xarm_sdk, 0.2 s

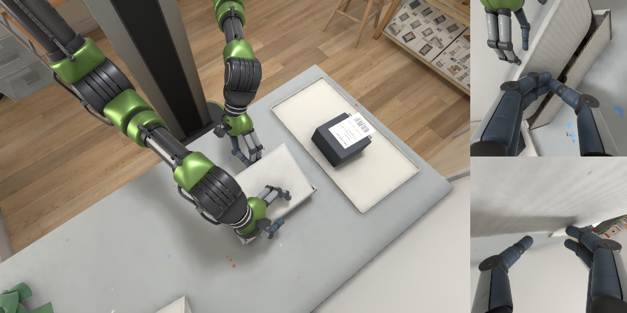R 629 -6 880, 18 71 -68, -64 61 47, 50, tips 0 -34 145, 12 35 146, -12 32 146. L 481 6 883, 80 -22 -56, -59 -44 -68, 0, tips 0 6 143, 12 -4 145, -12 -5 146. Base. Camera 667 -132 1497, -34 17 -92, 58 81 -6
right.set_servo_cartesian([629.2, -5.7, 880.4, 145.7, 34.3, -154.3])
right.set_gripper_position(338)
right.move_thumb(0.0, -33.7, 145.3)
right.move_index(11.5, 34.6, 146.5)
right.move_middle(-11.5, 32.4, 146.5)
left.set_servo_cartesian([481.0, 5.7, 882.9, -129.6, -28.5, -83.5])
left.set_gripper_position(0)
left.move_thumb(0.0, 5.8, 142.9)
left.move_index(11.5, -4.0, 144.5)
left.move_middle(-11.5, -5.2, 146.0)
base.move(0.0, 0.0, 0.0)

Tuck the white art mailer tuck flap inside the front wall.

right.set_servo_cartesian([624.9, -4.8, 872.8, 150.4, 39.8, -151.5])
right.set_gripper_position(334)
right.move_thumb(0.0, -33.6, 145.3)
right.move_index(11.5, 32.6, 146.5)
right.move_middle(-11.5, 33.2, 146.5)
left.set_servo_cartesian([466.7, 7.9, 879.3, -129.6, -28.6, -83.5])
left.move_thumb(0.0, 5.7, 143.4)
left.move_index(11.5, -6.0, 146.1)
left.move_middle(-11.5, -6.2, 146.5)
base.move(0.1, 0.0, 0.0)
